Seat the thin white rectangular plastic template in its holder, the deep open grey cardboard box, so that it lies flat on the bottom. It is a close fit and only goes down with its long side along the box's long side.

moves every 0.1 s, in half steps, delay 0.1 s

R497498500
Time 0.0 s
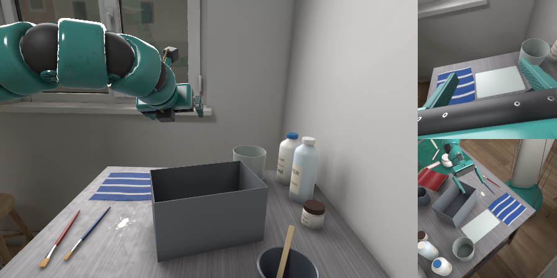C519 R481536401511550586599492492110e419508339

R498500501496502495500
R502500509491508489500
R505502516485512484500
R509502521481514479500
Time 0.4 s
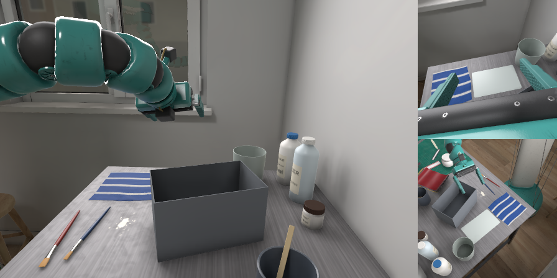C519 R482537402517553583598486489110e417508339

R508506524477516477500
R507506525476516476500e473494511
R508506527476516476500e478502517
R507508525474516477500e483506524
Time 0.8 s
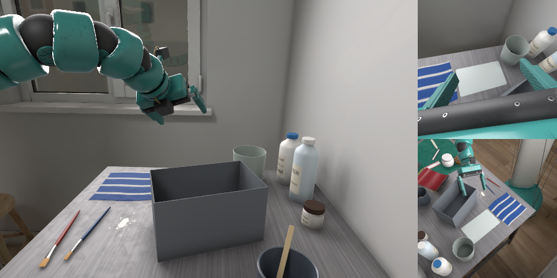C519 R484539408535563570593468482110e412506340

R508506527474516477500e488504530
R508508527473516478500e487512538
R506510523473516478500e492516545
R507508522471514479500e493514549
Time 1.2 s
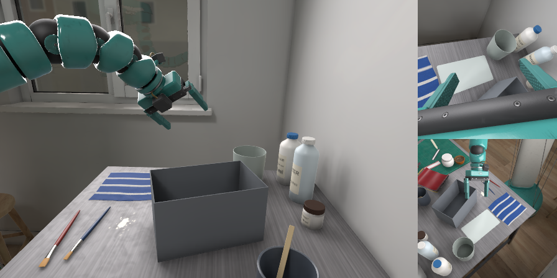C519 R487541413553568551584449480110e408507347

R509510518470514481500e498510552
R509508518470516481500e497514558
R506508518471516482500e498516562
R505508513469516483500
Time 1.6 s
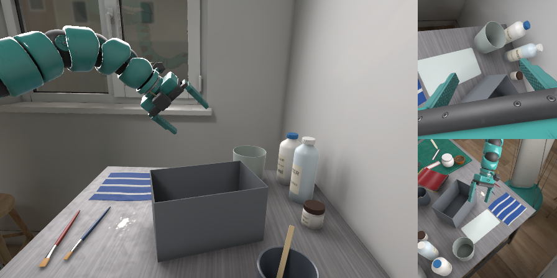C519 R489543418568568529573433485110e407510359

R507510509468516485500
R508508507466516486500
R508508504471514489500e499516564
R508508504478512492500e496520554
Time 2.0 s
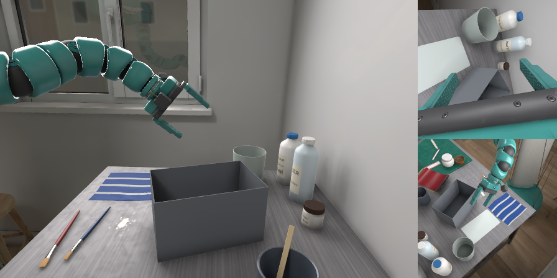C519 R491546420577564505564423494110e407512372

R504510499486508495500e499514534
hold
hold
R497498500
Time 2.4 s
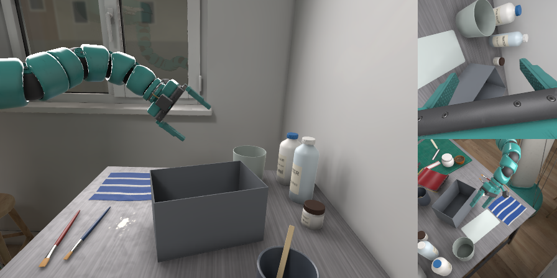C519 R493547420579562497562421497110e407515380

hold
hold
hold
R494496499
hold
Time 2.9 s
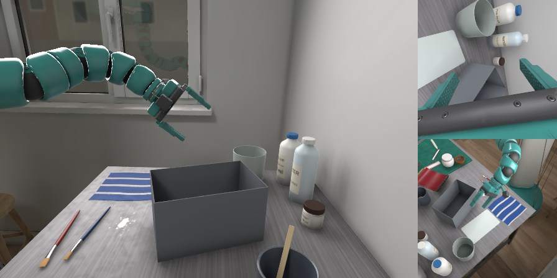C519 R493547420579562497562421497110e407515380

hold
hold
R498502501
R497512500e500516500
R496526501e500530500
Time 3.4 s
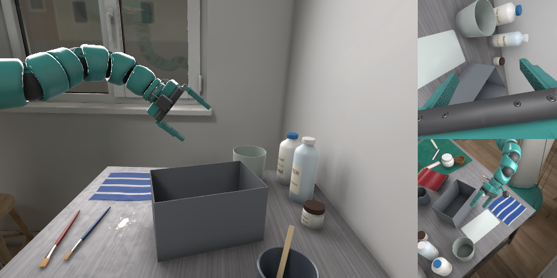C519 R492548420579562497562421497110e407515380

R497540500e500542500
R498550501e498548501
R497548500e498548501
R496540501e500542500
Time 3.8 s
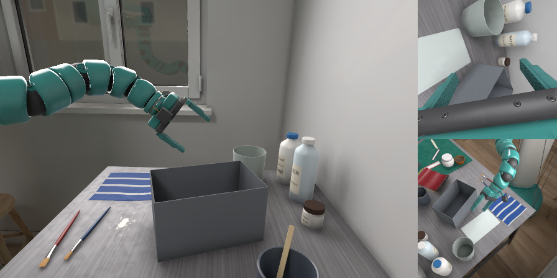C519 R492558420579562497562421497110e407523380

R497540500e500542500
R497540500e500542500
R497538500e500540500
R497534500e502538499
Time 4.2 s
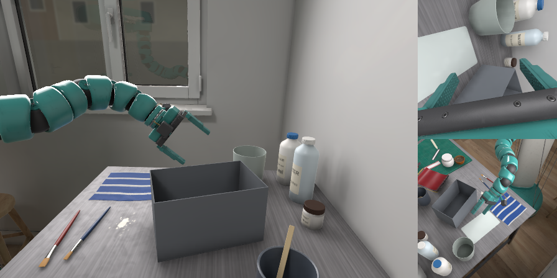C519 R492567420579562497562421497110e406533380

R497536500e502540499
R497538500e500542500
R497536500e500540500
R497526500e503534498
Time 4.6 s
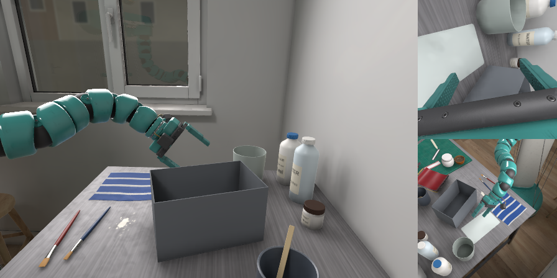C519 R492575420579562497562421497110e406542380

R497512500e504520499
R498502501
hold
hold
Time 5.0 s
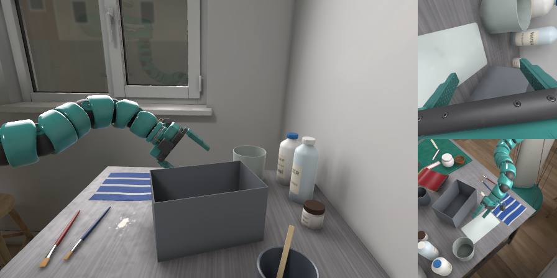C519 R492578420579562497562421497110e407546380

hold
R499512498499500498500
R499526498
R499538496
R501544494
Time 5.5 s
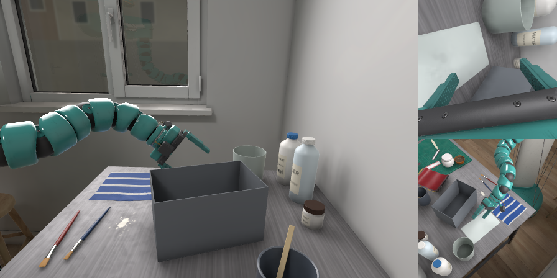C519 R493581420579561497561421498110e406548380

R499538496
R498524501
R498510517
R497504532
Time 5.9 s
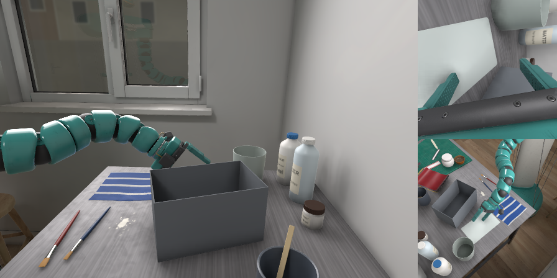C519 R493589419579561496561421498109e405552381

R500504548
R500504558
R498504565
R499502570
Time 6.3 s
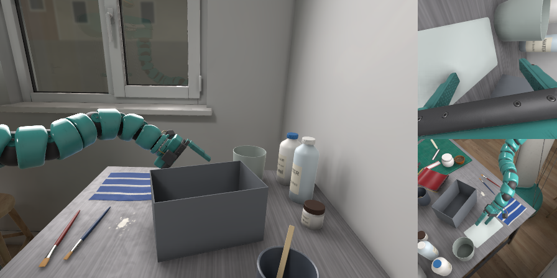C519 R494589429579561496561421498108e405552390

R499504567
R498504565
R497502568
R498504565
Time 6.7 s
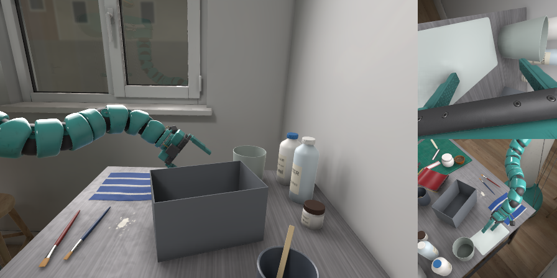C519 R494589443579561496561421498108e405552405

R497504558
R498500542
R497488522
R493476511
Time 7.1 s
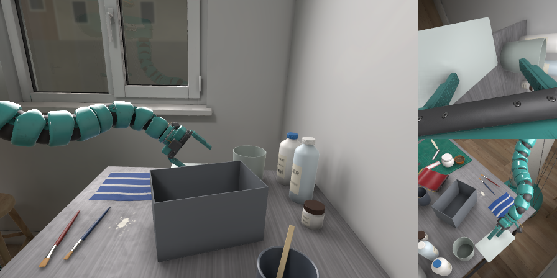C519 R495589454579561496561421498109e405549417

R470472516500500497500e490492497
R442480530
R432490536499500496500
R433496537
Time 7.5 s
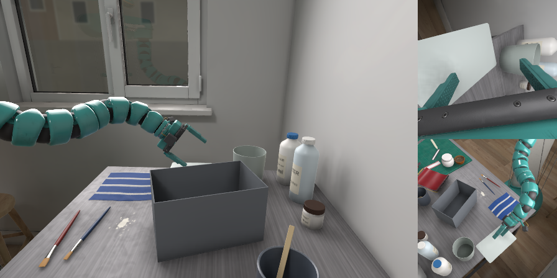C519 R488585459579561497561421498110e402549418

R431498539500500497500
R436504532499502496500
R450510527499502496500
R464512518500500497500
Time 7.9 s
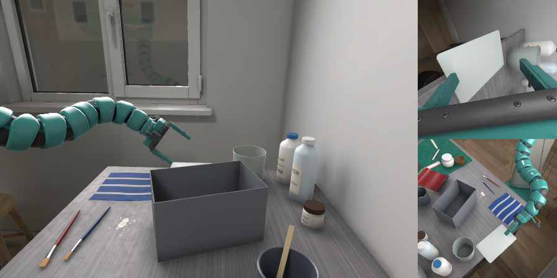C519 R474585466581558497558419498110e394552421

R481508508
R492502503499500498500
hold
R497498500
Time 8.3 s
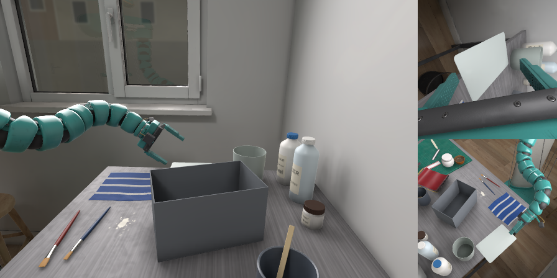C519 R470587469582557497557418498110e390554423

R499500498
R503510498
R510522500
R522530498
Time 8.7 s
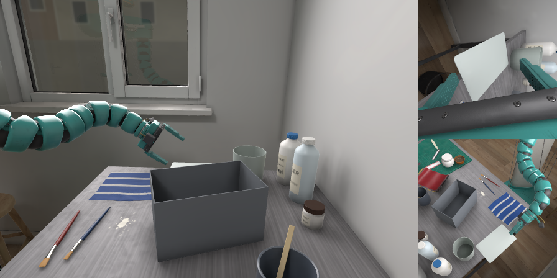C519 R470588469582557496557418498110e390554423

R533532500
R540528499503500500500
R540520502503500500474
R520492500
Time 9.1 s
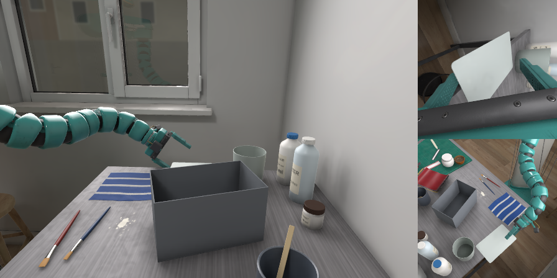C519 R477596469582557496557418498110e392555426

R498460501500498500460
R493444501500500500460
R497446500500500500460
R504446502500500500460
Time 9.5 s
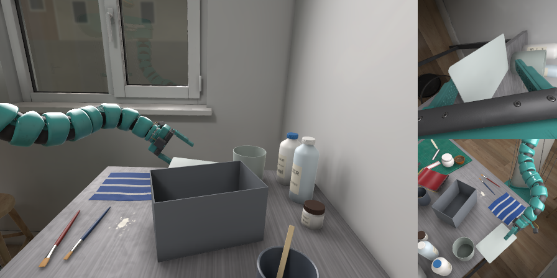C519 R480590468582558496558418497085e394552426

R510446500500500500460
R516448500500500500460e520468502
R518452501502500499460
R511470501502500499476
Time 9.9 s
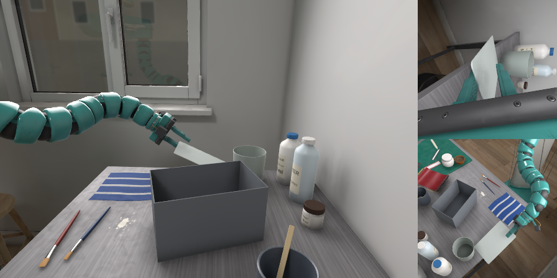C519 R482579468581558496558418497024e397547426

R501488502500500500500
hold
hold
hold
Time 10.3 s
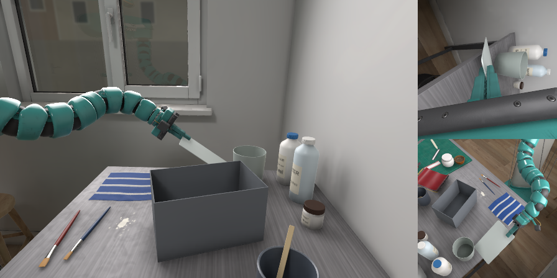C519 R484575468582557496557418497001e399545426

hold
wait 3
R488476501500498503500
R477452500
R472428494500496503500
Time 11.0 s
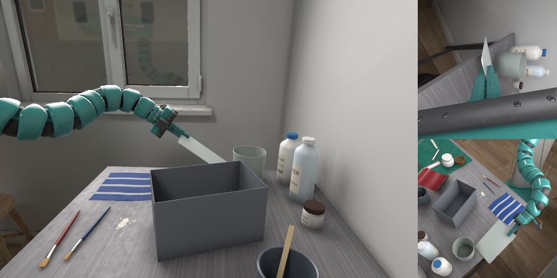C519 R482572469582558497558418498001e399544426

R470414488499494506500
R472408477498494507500
R477408467498494507500e528452471
R484412454498494507500e534450463
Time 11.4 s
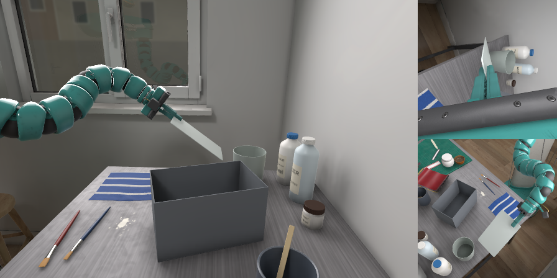C519 R475554466579561501561421501001e401538421

R489418447497494505500e532454460
R496438452498496504500
R502458460498498504500e527468466
R504468464498498504500e538450448
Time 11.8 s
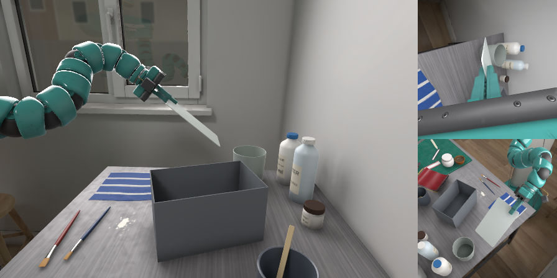C519 R473539456577564504564423504001e407529413

R502468463498496504500e539440436
R505464451500496503500e536440426
R511458430499494506500e538438409
R518460412498494507500e536444400
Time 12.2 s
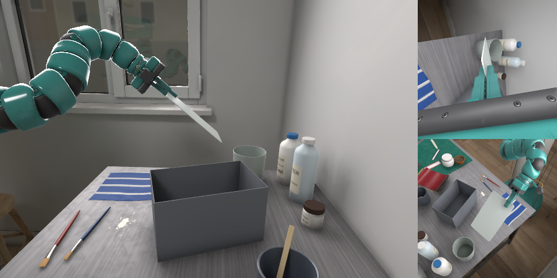C519 R474532447575566506566425506001e414517400

R522464404498492507500e531454397
R525472402498492507500e524466397
R528476402501492507500e519476401
R528484402501492507500e510480403
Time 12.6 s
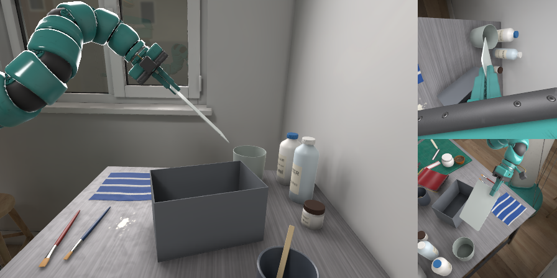C519 R479525427571570510569429511001e421507378

R528488402499492506500
R528492402499492506500
R526496403499492506500
R525500402499492506500e492494418
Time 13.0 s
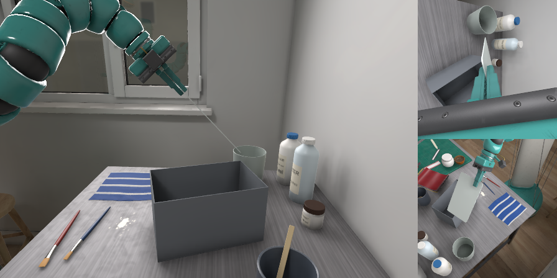C519 R486523406566574515572433516001e422504358

R522502404499492506500
R516502414498494504500
R509506430500496503500
R504504454
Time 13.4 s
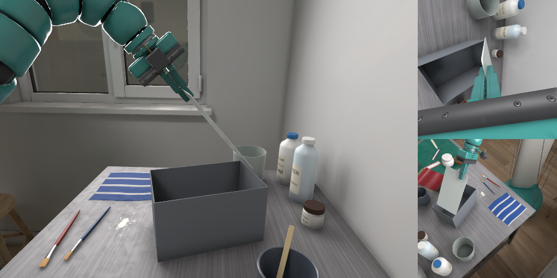C519 R490524386562577518574436520001e420504342

R500500480
R498498497499500498500
hold
hold
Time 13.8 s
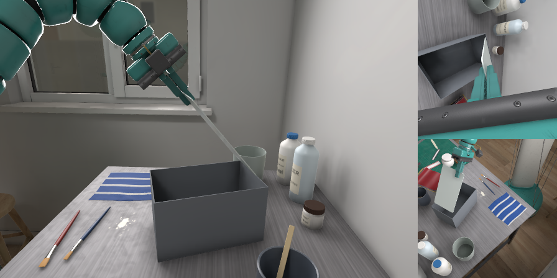C519 R491525382561577518574436521001e419505337

R497516500
R499540498
R503564500499498498500
R506580501
